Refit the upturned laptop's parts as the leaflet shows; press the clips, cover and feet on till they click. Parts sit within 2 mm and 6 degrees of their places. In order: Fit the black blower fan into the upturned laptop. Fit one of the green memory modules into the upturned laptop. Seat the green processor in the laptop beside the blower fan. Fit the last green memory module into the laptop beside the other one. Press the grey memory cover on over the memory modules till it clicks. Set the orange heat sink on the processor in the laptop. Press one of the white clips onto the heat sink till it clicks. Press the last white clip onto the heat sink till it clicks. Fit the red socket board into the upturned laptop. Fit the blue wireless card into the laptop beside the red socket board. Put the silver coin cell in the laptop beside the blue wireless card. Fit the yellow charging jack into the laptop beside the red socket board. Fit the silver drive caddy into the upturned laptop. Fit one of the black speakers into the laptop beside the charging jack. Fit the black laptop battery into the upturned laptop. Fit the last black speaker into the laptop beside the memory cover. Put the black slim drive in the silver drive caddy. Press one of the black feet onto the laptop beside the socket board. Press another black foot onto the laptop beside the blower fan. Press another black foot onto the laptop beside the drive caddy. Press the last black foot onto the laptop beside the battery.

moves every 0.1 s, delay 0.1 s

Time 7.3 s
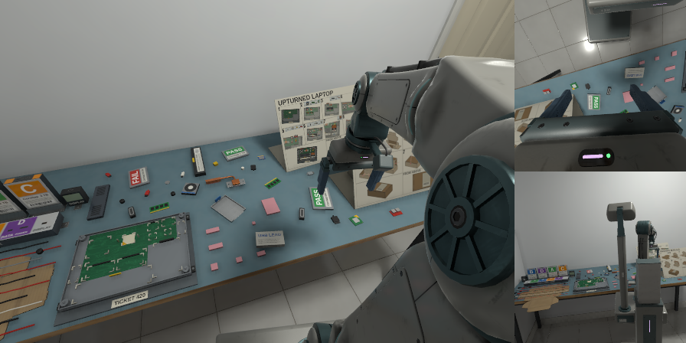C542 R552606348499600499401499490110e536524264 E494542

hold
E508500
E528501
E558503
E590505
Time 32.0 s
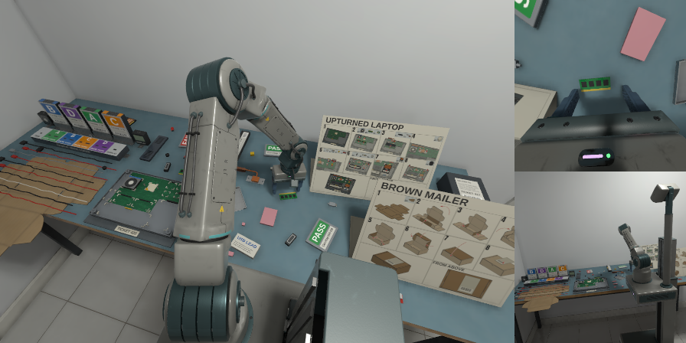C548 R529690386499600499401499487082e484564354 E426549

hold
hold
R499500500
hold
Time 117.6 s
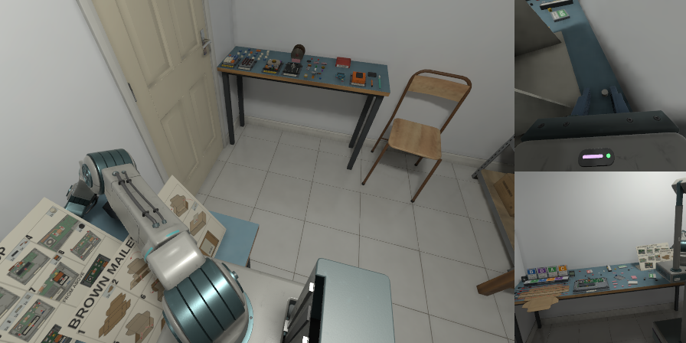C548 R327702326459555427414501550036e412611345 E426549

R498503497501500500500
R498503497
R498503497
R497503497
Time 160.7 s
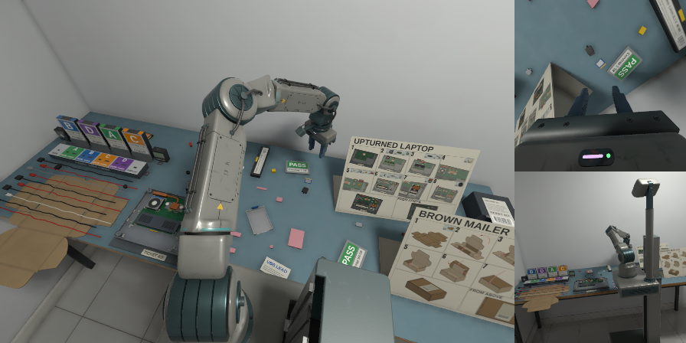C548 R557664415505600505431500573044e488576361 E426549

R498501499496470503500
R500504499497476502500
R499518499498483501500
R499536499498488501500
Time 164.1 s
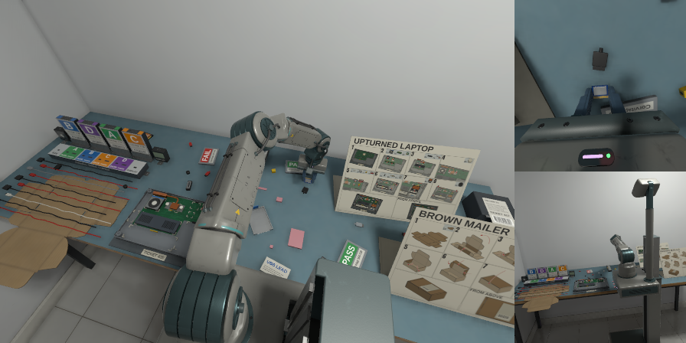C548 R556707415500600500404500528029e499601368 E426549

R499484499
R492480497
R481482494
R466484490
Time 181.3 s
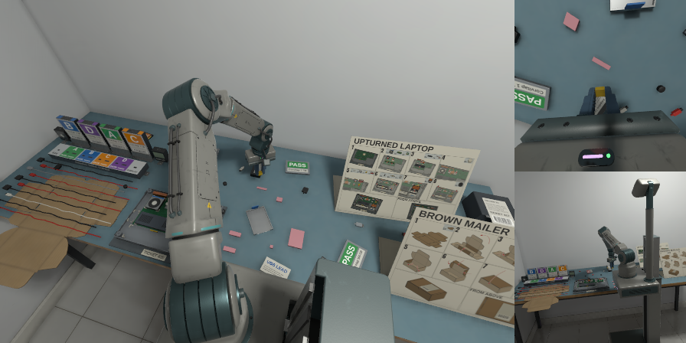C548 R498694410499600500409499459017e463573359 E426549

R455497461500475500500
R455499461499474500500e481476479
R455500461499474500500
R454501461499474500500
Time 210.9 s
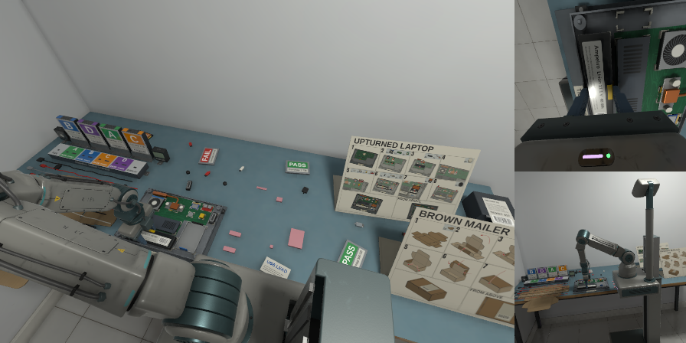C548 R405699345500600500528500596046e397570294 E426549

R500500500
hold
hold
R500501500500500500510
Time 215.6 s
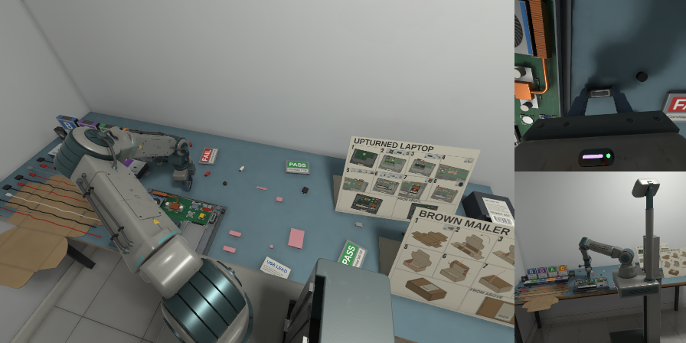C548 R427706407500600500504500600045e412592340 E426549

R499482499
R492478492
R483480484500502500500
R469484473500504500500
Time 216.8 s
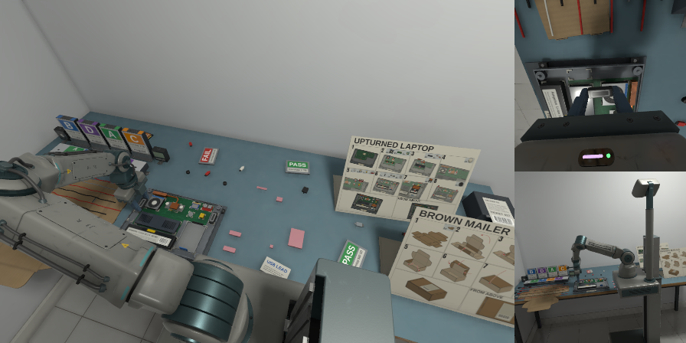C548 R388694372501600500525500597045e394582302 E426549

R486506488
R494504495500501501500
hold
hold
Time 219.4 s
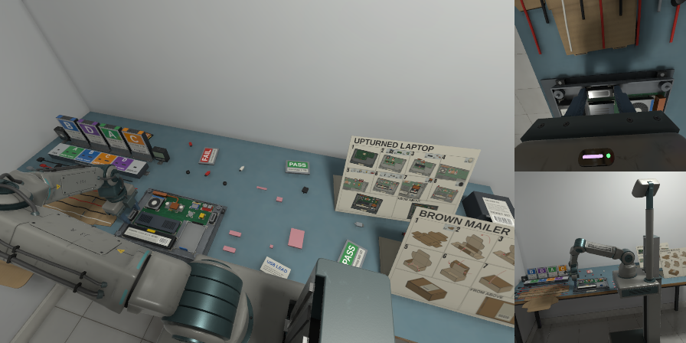C548 R383700367500600499527500596051e392585300 E426549

R503465502500499500500e505480490
R505452504500497500500
R511446510500491500500
R519446516500485500500
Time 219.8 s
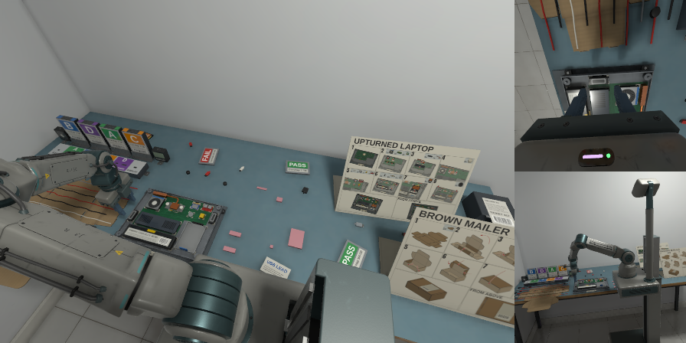C548 R385681370500600500520500598051e396573298 E426549

R525452522500477499500
R528461524500470499471
R527472524500466500500
R526480523500465500500e520485519
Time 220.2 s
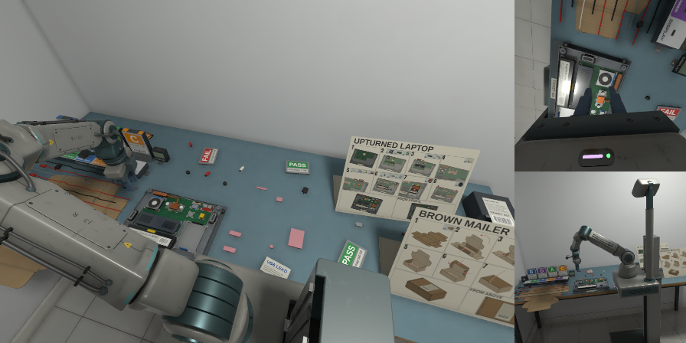C548 R396664379500600500479500598022e406561304 E426549

R525488522500464499500
R524493521500464499500
R523496521500465500500
R523499521500465500500
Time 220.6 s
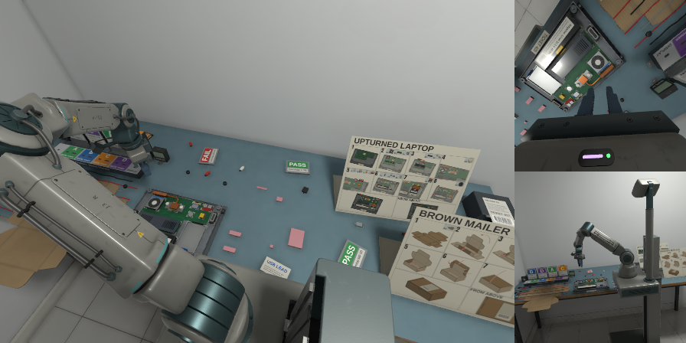C548 R407660388500600500432500573022e414557313 E426549

R524500521500465500500
R525500521500465500500
R526499522500465500500
R527499523500465500500
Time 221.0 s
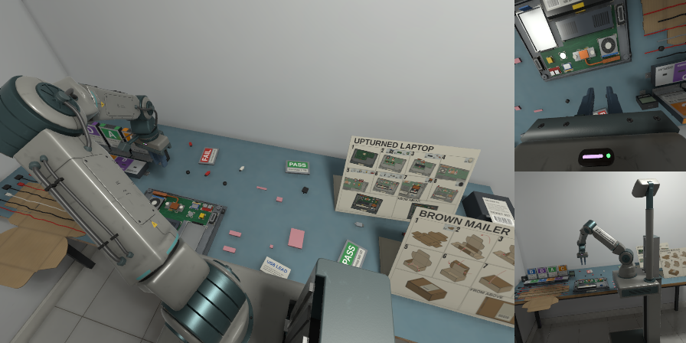C548 R418660398500600500404500528022e423555323 E426549

R527500524500468500500
R526500523501472499500e515504520
R521500518501480499500
R514500512500488500500
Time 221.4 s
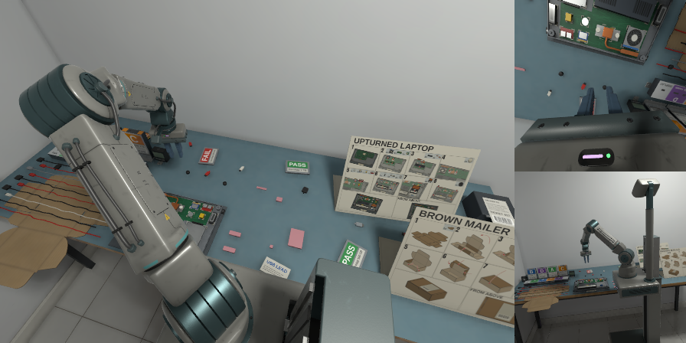C548 R428660407500600500401500488022e431556331 E426549

R507500507
R503500502500499500500
hold
hold
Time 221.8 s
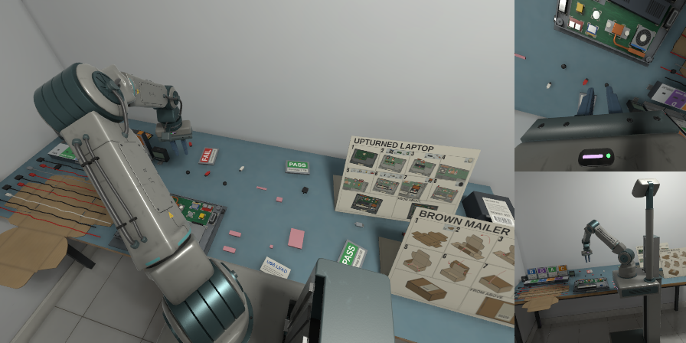C548 R430660409500600500401500483022e432556333 E426549

hold
B504500500
B511500500
B519500500
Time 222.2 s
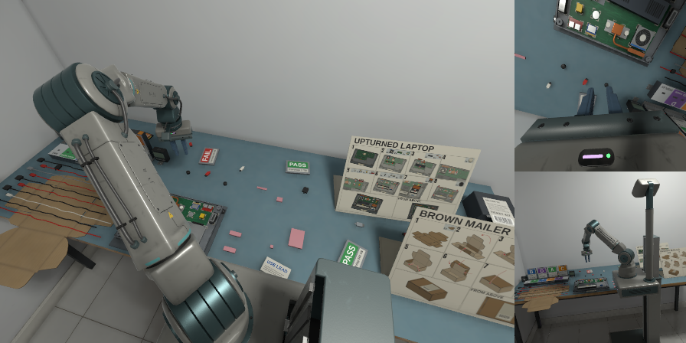C548 R430660409500600500401500483022e432556333 E426549

B527500500
B535500501
B542500501
B548500501
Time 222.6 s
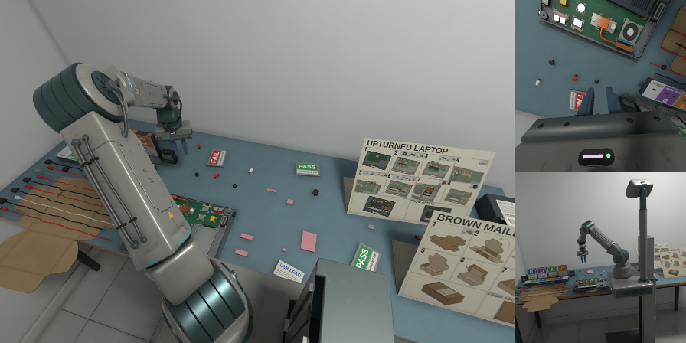C548 R430660409500600500401500483022e432556333 E426549

B553500501
B558500500
B562500500
B566500500
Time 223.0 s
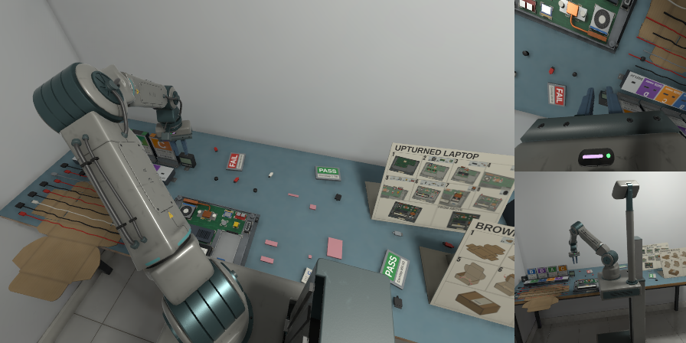C548 R430660409500600500401500483022e432556333 E426549

B569500500
B570500500
B571500500
B571500501
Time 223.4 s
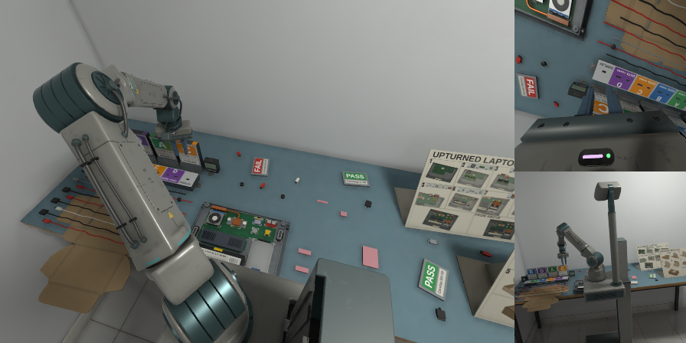C548 R430660409500600500401500483022e432556333 E426549

B570500501
B568500500
B565500500
B561500500
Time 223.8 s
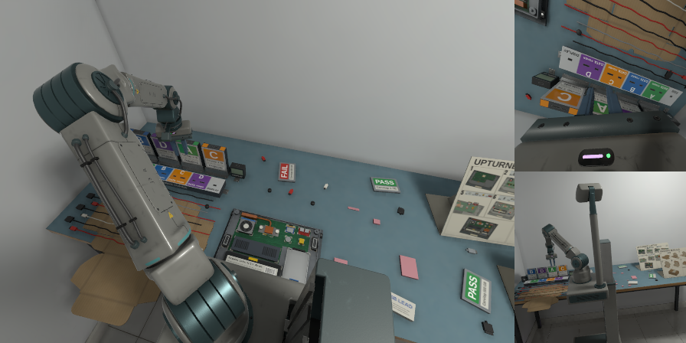C548 R430660409500600500401500483022e432556333 E426549

B557500500
B552500500
B546500500
B539500500
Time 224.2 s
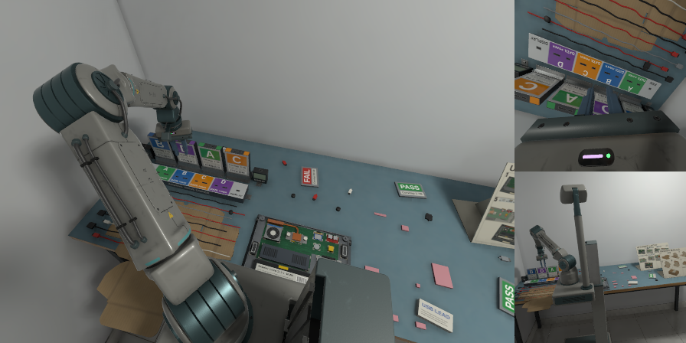C548 R430660409500600500401500483022e432556333 E426549

B533500500
B525500500
B517500500
B509500500
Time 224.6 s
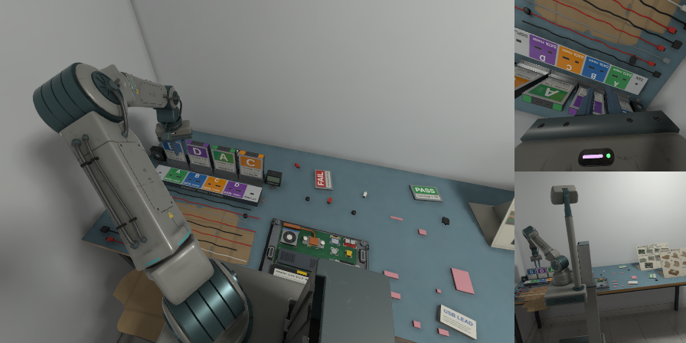C548 R430660409500600500401500483022e433556333 E426549

hold
hold
hold
hold
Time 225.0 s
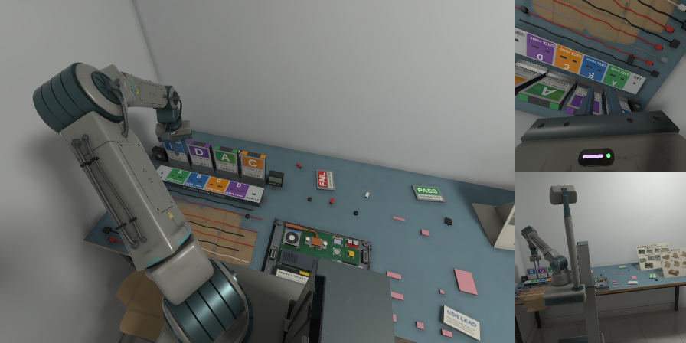C548 R430660409500600500401500483022e432556333 E426549

hold
R506500505500495500500
R512500510500489500500
R519500517500481500500
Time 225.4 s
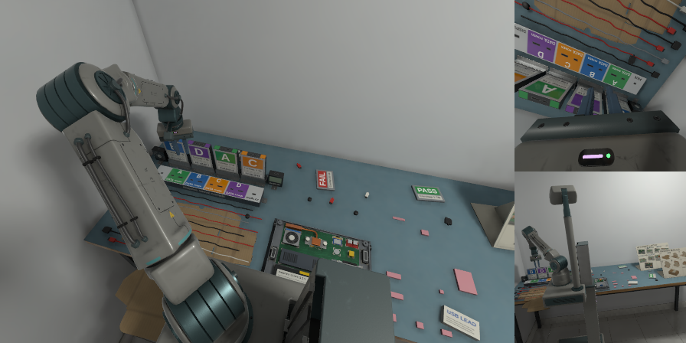C548 R433660411500600500403500475022e434557335 E426549

R523500521500473500500
R524500521500468500500
R524500520500466499500
R522499518500465499500
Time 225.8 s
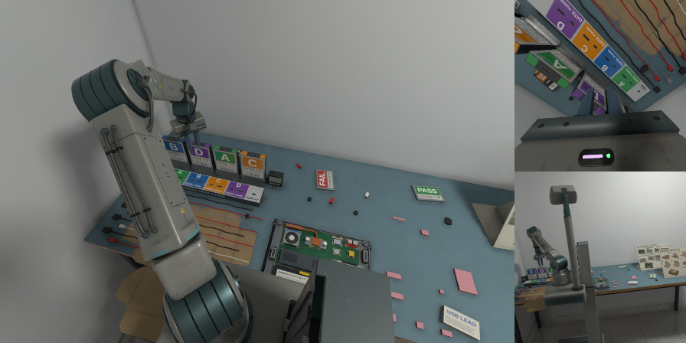C548 R443660420500600500424500435022e443559343 E426549

R520499518500465500500
R520500517500465500500
R519500517501465500500
R518500516501465500500
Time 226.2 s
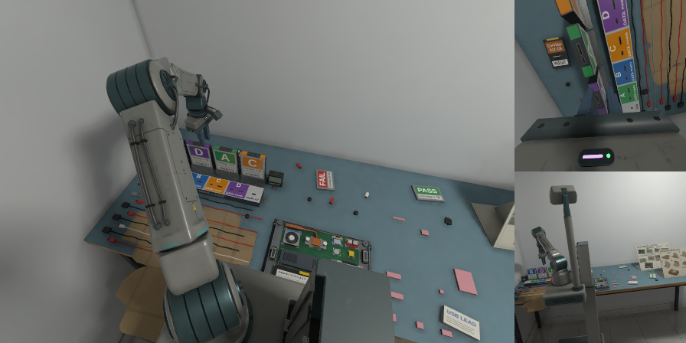C548 R451660428500600500467500406022e452561349 E426549

R518500516500465500500
R519500516500465500500
R519500517500465500500
R519500516500465500500e516512512
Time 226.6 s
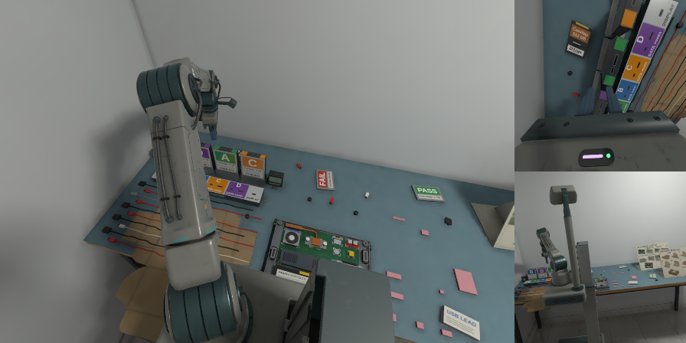C548 R459660435499600500519500402022e462565354 E426549

R520503517500466500500
R520508518500466500500
R522514519500465499500
R523526520500466500500
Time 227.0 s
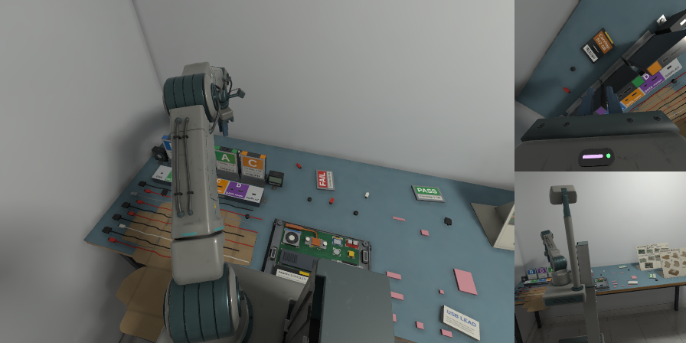C548 R468663443500600499566500425022e469574360 E426549

R523538520500468500500
R521548518500475500500
R516553515501482500500
R510551510501489500500
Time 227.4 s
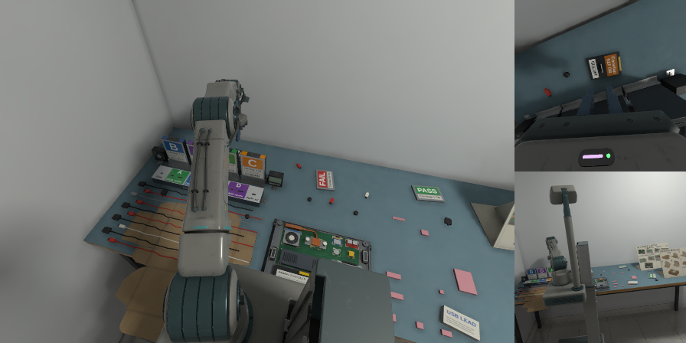C548 R477683450499600499589500455022e477593368 E426549

R506545505501494500500
R502532502
R500520501
R500509501
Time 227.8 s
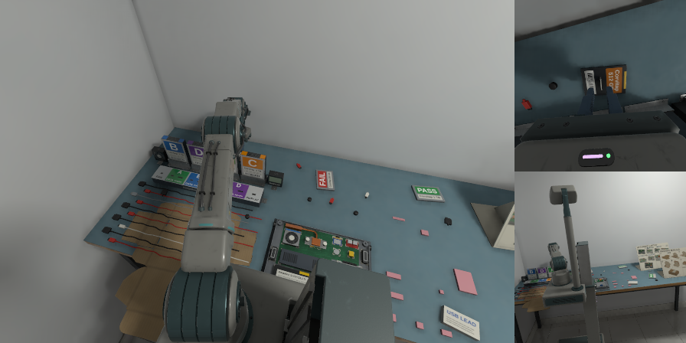C548 R479698452499600500592501460022e478605371 E426549

R500503500
R500499500500500500500
hold
hold
R501507500
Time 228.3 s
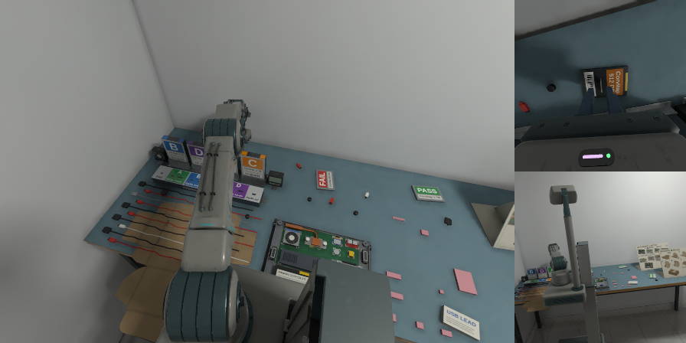C548 R479699452499600499592500460022e478606371 E426549

R502514501
R502516501
R501513500
hold
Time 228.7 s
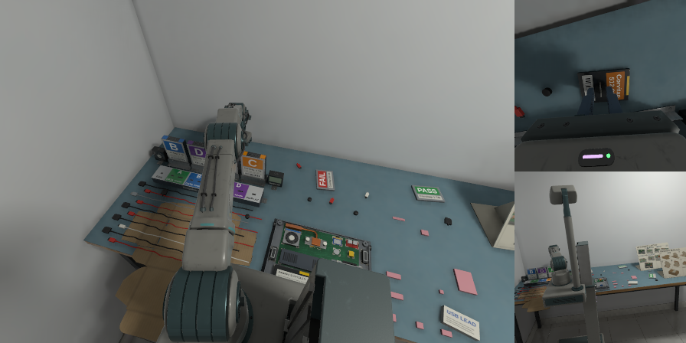C548 R479704452499600499592500460022e479611371 E426549

R500502499
hold
hold
R500499500500500500478
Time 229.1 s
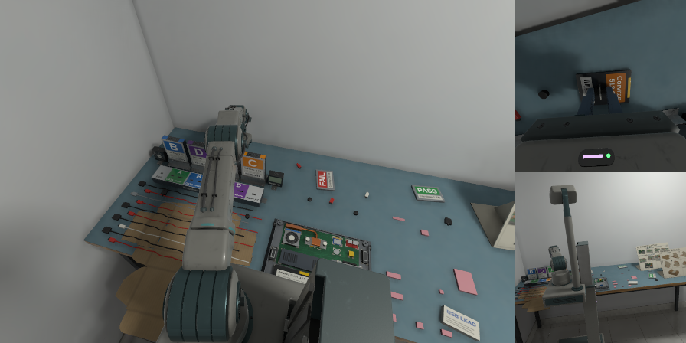C548 R479705452499600499592501460022e479612371 E426549

hold
R500500500
hold
hold
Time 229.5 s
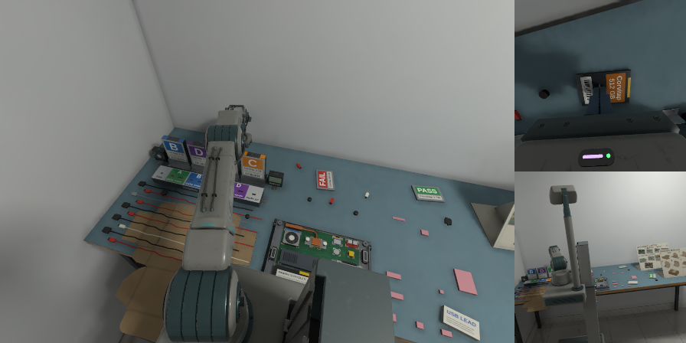C548 R479705452499600499592501460001e479612371 E426549

hold
R500491500
R500478500
R501460499500501500500
R502447497500502500500
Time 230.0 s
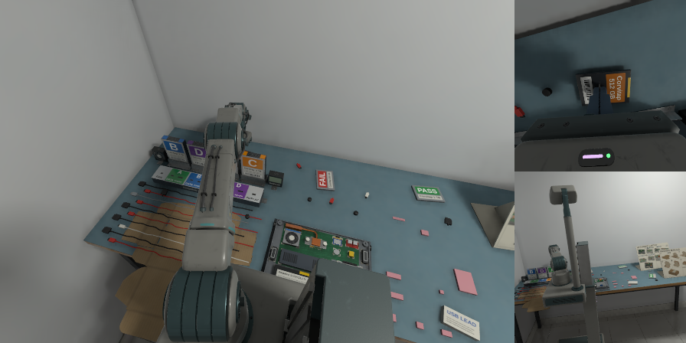C548 R479699452499600499592500460001e479604370 E426549

R504439493500503500500
R507438488500505500500
R511438484500508500500
R514442478499512500500e500449478
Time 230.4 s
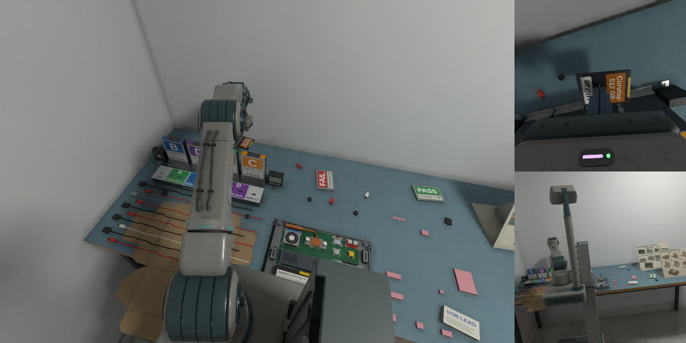C548 R482673448499600500589501454001e480581364 E426549

R519452469499519500500
R524464462500526500500
R529480457500531500500
R530494455500535500500
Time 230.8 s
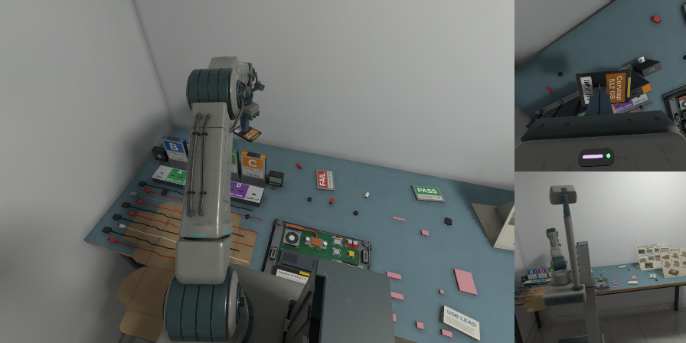C548 R491654435499600500570501428001e481560352 E426549

R528500456499537500500
R526500459499537500500
R525500461500537500500
R524500463500537500500
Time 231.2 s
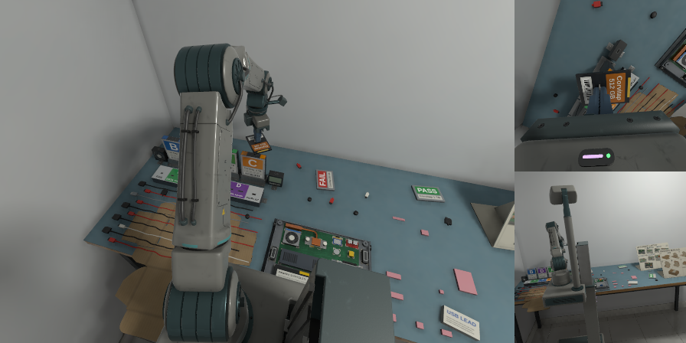C548 R504654414499600501514501401001e481549342 E426549

R523500464500537500500
R523500465500537500500
R522500465500536500500
R522500466499536500500e496491489
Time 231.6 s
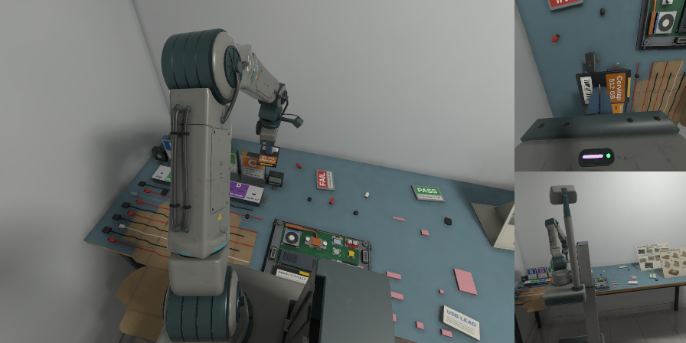C548 R514654398500600501460501409001e481542335 E426549

R522500467499537500500e496493491
R521499468500537500500e498493490
R521500467500537500500e499494490
R521500467500537500500e500495492
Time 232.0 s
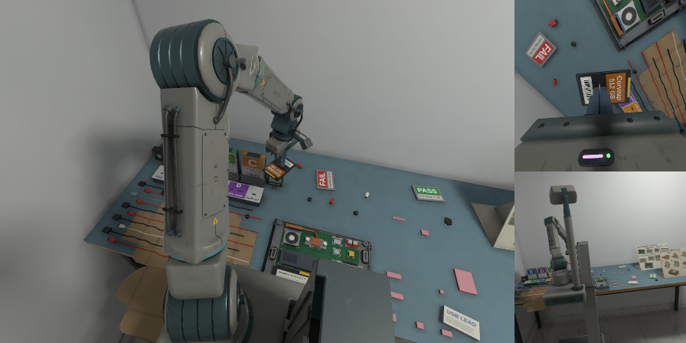C548 R522653386500600501421501439001e480539330 E426549

R521500467500537500500e500495493
R521500467500537500500
R521500467499536500500
R522500467499536501500
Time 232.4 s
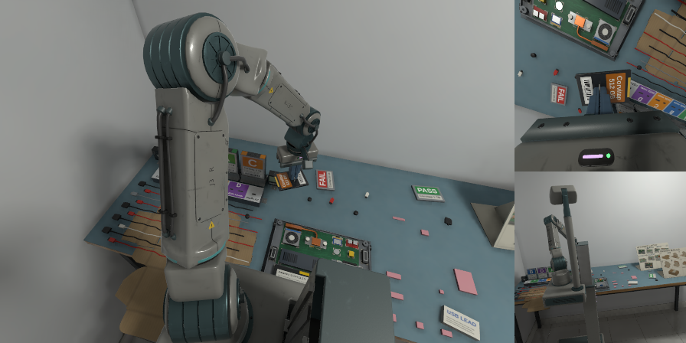C548 R532653371501600501400501490001e480537328 E426549

R522500467500537500500
R522500466500537500500
R522500465500537500500
R523500464500537500500
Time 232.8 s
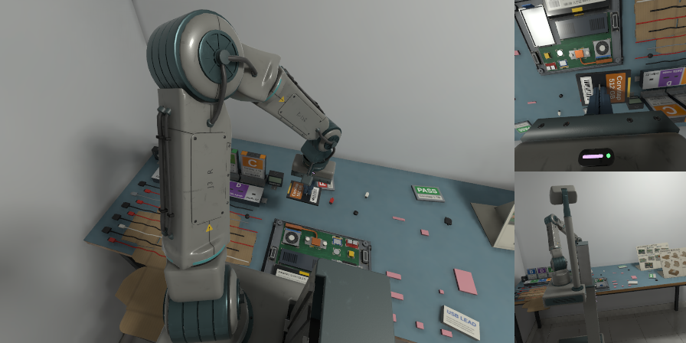C548 R541653357500600500411500545001e483537327 E426549

R524500463500536500500
R524500462499536500500
R525499461499537500500e510506508
R526500459500537500500e514507509
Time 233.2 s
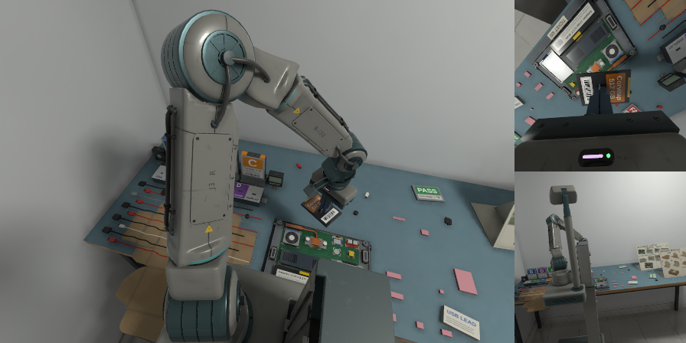C548 R552653341500600499448501585001e487538328 E426549

R528502455500537500500e520509508
R530506453500535500500e527511509
R528520456500531500500e537517512
R525536462500525500500e546524514
